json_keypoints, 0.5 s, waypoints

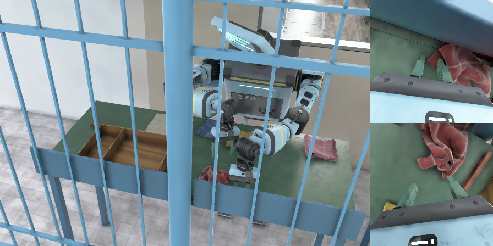R 573 -82 96, 21 0 -98, 56 -82 12, 75. L 722 24 23, 29 0 -96, 8 -100 3, 31. Base. Camera 1865 113 1170, -79 -22 -58, -27 96 0
{"right": {"points": [547.5, -82.1, 213.6, 546.2, -43.7, 90.5, 599.7, -120.9, 102.2]}, "left": {"points": [687.0, 24.4, 137.5, 723.8, -1.5, 23.4, 720.0, 49.3, 21.9]}, "base": [0.0, 0.0, 0.000]}

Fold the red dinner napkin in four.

{"right": {"points": [547.3, -82.3, 213.7, 546.0, -43.8, 90.6, 599.4, -121.0, 102.3]}, "left": {"points": [689.3, 25.4, 130.2, 726.3, -0.4, 16.2, 722.4, 50.3, 14.8]}}
